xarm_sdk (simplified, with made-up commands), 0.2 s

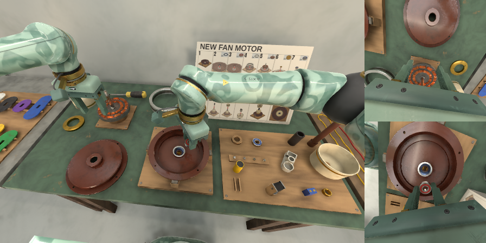R 420 9 92, 1 -1 -100, 87 50 0, 30. L 479 332 139, 0 0 -100, 0 100 0, 60. Base. Head 6 50. Camera 163 8 494, 64 6 -77, 10 -100 0
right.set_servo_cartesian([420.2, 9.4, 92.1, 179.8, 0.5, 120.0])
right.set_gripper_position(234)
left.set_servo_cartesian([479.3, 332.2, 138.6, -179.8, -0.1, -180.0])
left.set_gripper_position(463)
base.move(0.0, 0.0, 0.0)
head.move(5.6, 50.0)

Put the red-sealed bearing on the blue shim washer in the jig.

right.set_servo_cartesian([414.0, 33.9, 87.5, 179.5, 0.3, 120.0])
right.set_gripper_position(0)
left.set_servo_cartesian([479.2, 332.0, 138.7, -179.8, -0.1, -180.0])
base.move(0.0, -0.2, 0.0)
head.move(5.7, 50.1)
